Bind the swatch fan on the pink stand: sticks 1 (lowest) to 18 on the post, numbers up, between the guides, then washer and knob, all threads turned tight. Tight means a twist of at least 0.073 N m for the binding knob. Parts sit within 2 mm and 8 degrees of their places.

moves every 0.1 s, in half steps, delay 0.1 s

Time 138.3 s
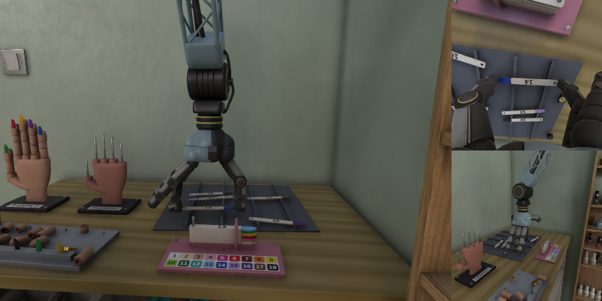C512 R487560404500600500400500494122t500428679i530626656m500574679r470627655e470396339

R520450430498510502500
R520462420498512500500
R520474416500514500500
R520486418500512500500
R520496424500510500500
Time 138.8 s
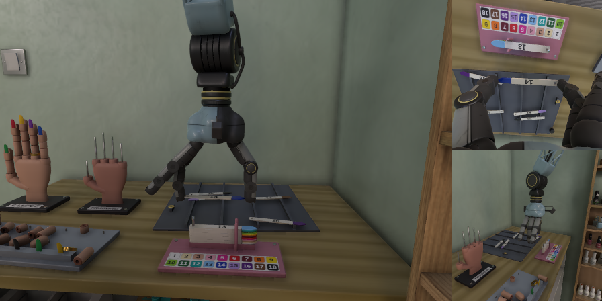C512 R491548386500600501400500502122t500429679i530626656m500574679r470627655e467384323

R516506440498508502500
R512512456
R506514474498502500500
R502512488
R500508498
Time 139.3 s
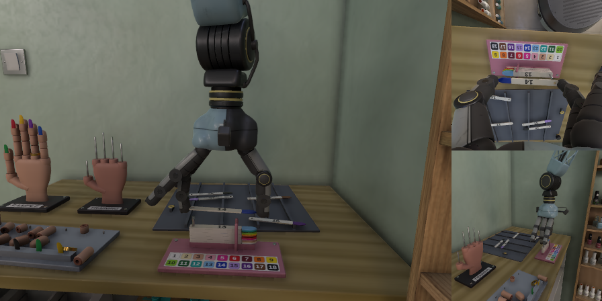C512 R495549372499600500400499508122t500429679i530626656m500574679r470627655e468382316

hold
hold
hold
R498500500
R498504500
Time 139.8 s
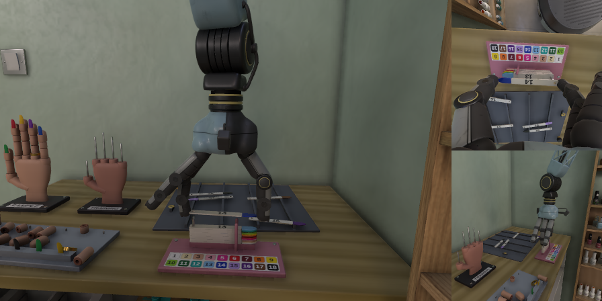C512 R495550372499600500400499509122t500429679i530626656m500574679r470627655e468383317

R500508500
R500510500
R500512500
R498514500
R500520500
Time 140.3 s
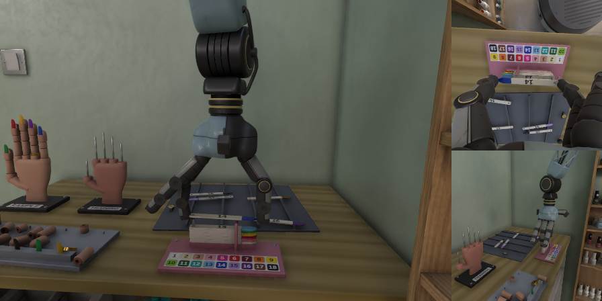C512 R495552372499600500400499508122t500429679i530626656m500574679r470627655e469384318

R500526500
R500520500
R500510500
hold
hold
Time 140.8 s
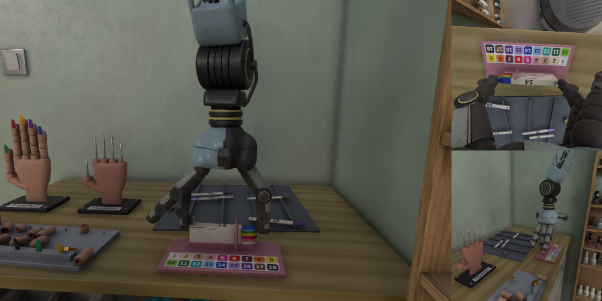C512 R495557372499600500400499509122t500429679i530626656m500574679r470627655e471387320

hold
Rt500502501m500497501
Rt500499500m500499500
Rm500501500
Rt500499500
Rt500499500m500501500
Rt500498500m500501500
Rt500497500m500503500
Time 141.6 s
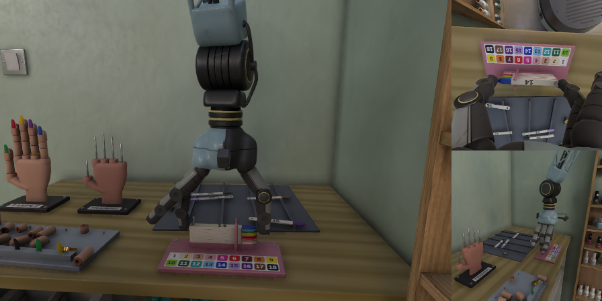C512 R495557372499600500400499508125t500427679i530626656m500576679r470627655e471387321

hold
Rt500495499r500499501
Rt500495498i500499501
Rt500495497m500501499r500498501
Rr500499501
Rt500497498
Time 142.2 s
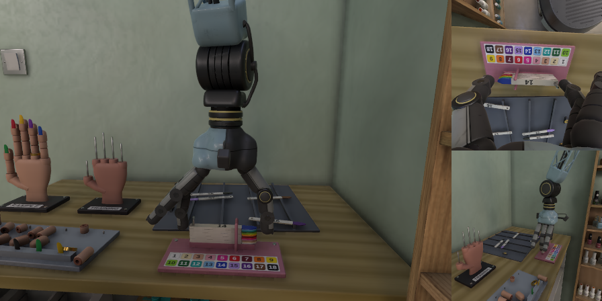C512 R495557372499600500400499508135t500420677i530625656m500579678r470625657e471387321

Rm500501500
Rr500499501
R498494506t500502500m500498500
R496480518t500506501i500497503m500492502r500497502
R494472540500498500500t500502500i500499500m500498500r500499500
R490474568500494500500t500502501i500499501m500497501r500499500
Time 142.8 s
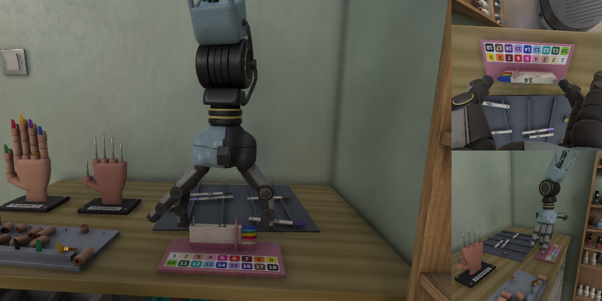C512 R495556373499600500400499509133t500420676i530625657m500577679r470624658e470386321

R486484592500490500500t500499499i500501499m500502499r500502498
R484492604500486500500t500501500m500498500r500501500
R484498608500484500500t500499499m500502499r500501500
R486504608500484500500i500503497
R484508610500484500500e510544554
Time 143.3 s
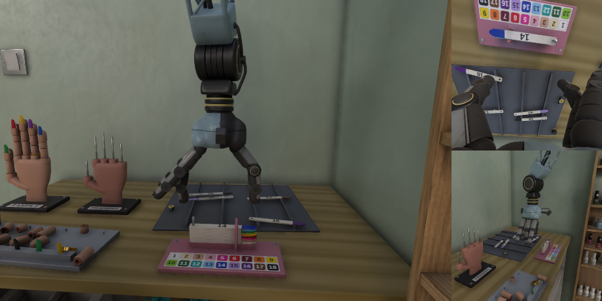C512 R492552396499600500400499499130t500422676i530622659m500575679r470625657e469390330

R484512608502484500500e510548556
R484516602502484500500e506548558
R486522596500486500500r500500499e502550558
R488524580500490500500
R492526560r500502498
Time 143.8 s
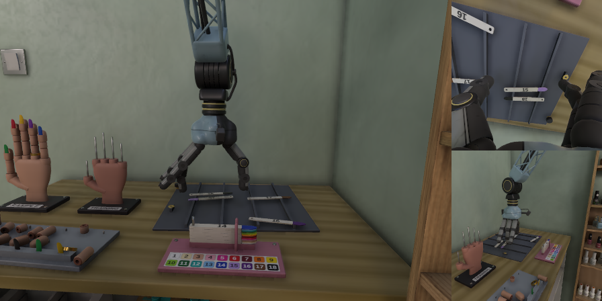C512 R488555423499600499401498485133t500421676i530622659m500577678r470624658e471402345

R494522540502498498500
R496520522
R498514508
hold
hold
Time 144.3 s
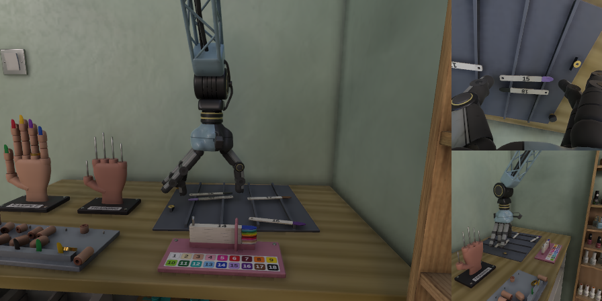C512 R486561433499600499402499482133t500421676i530622659m500577678r470623659e471410353

hold
hold
R498508502
R496516504502498502500
R496522504
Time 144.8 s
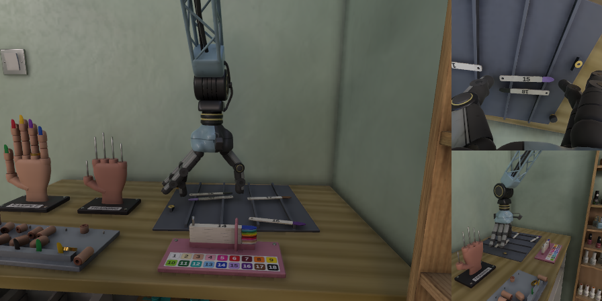C512 R486563433499600500402499482133t500421676i530622659m500577678r470623658e471411353

R498520500
R498514500
R498508500
R500504500
hold
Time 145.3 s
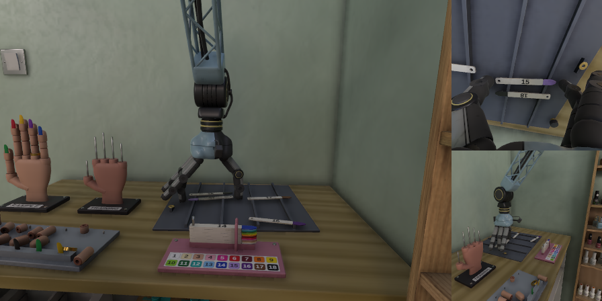C512 R486566433498600500402498482133t500421676i530622659m500577678r470623658e472413354

hold
hold
Rt500507502i500502499m500495501r500502499
hold
Rm500495501r500501499
Rt500507502i500502498m500495501r500503497
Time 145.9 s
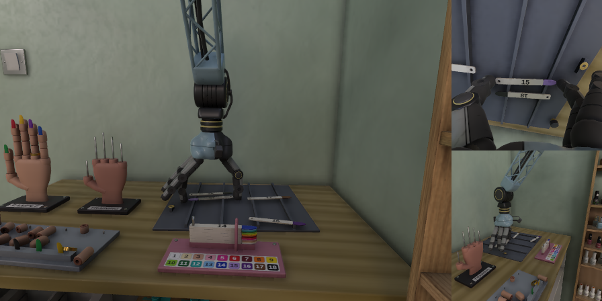C512 R486566433498600500402499482125t500425677i530623658m500573679r470624658e472413354

R500500500t500507502i500503497m500495501r500502498
Rm500495501
Rt500507502i500501499
hold
Rr500500501
hold
